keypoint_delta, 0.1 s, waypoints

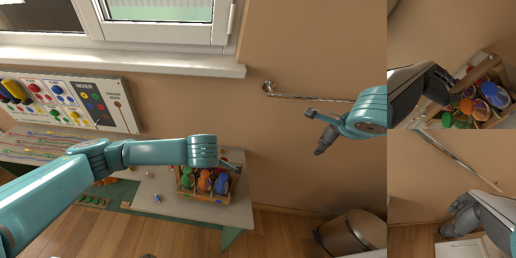R 392 349 289, 0 100 0, 74 0 67, 40, tips 15 20 124, 21 74 126, 4 74 125. L 50 449 307, -2 100 3, -17 2 -99, 19, tips 15 -28 124, 21 -61 126, 4 -62 126. Base. Camera 640, 0 69 72, 100 0 0

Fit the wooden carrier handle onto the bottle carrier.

R500500500496500497504500502t500499500i500500500m500500500 L500504500502499514498500486t502484495i499512496m500505498 B500500500
